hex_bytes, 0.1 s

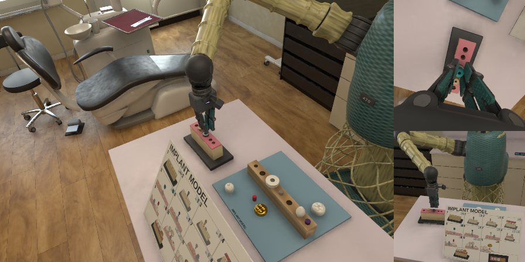R -45 660 766, 0 100 0, -87 0 -50, 14. Base. Camera 794, -8 66 74, 99 12 0

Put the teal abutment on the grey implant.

7E180A836800800800EC7800800800
